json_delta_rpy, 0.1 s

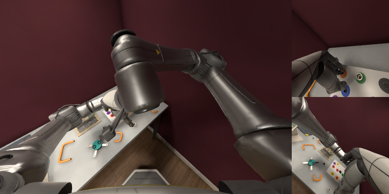R 335 105 1135, 7 1 -100, 62 78 5, 104, tips 9 -10 133, 25 112 135, 7 113 135, -11 113 131. L 722 130 858, -6 0 -100, -100 0 6, 27, tips 15 -28 134, 26 -71 135, 7 -72 135, -11 -43 71. Base. Camera 135 1 1458, 68 -1 -73, -1 -100 0

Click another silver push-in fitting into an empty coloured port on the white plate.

{"left": {"position": {"x": -0.5, "y": 0.3, "z": -2.0}, "grip": 0.28}}
